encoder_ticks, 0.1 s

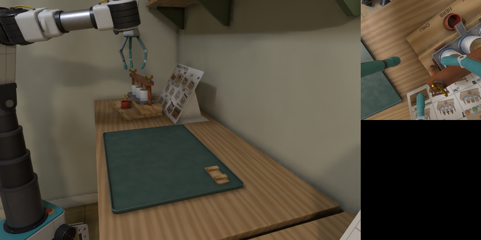R joints 108 71 -92 119 102 -100 62, 476 -363 282, 1 0 -100, 97 -22 1, 80, tips 0 -47 199, 40 23 200, -40 23 200. Torso joints 430. Base. Camera -575 -1146 426, 85 41 -32, 44 -90 1
3278,2859,1005,3408,3206,908,2754,80,0,-47,199,40,23,200,-40,23,200,430,0,0,2048

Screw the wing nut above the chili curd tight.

3287,2870,1020,3466,3237,898,2806,80,0,-46,200,40,23,200,-40,23,200,430,0,0,2048
